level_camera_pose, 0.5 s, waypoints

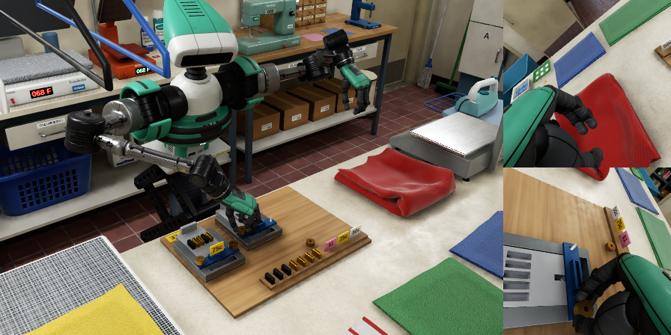R -11 806 1089, 0 100 2, 99 0 12, 15, tips 14 29 124, 23 58 125, 6 61 126, -10 43 56, -22 42 51. L 333 607 1464, 1 100 -1, -67 1 74, 24, tips 15 -28 124, 24 -66 125, 7 -66 125, -10 -40 66, -22 -39 60. Base. Camera 870, 1 49 87, 100 -2 0
R497701522500600502599500512015t500500500i500500500m500500500r500500500l500500500 L583652616501600499433501574024t500500500i500500500m500500500r500500500l500500500 B500500500

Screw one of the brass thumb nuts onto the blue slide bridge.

R498702521500600501581501441000t502517495i499495498m500489495l501499501 Li500499500
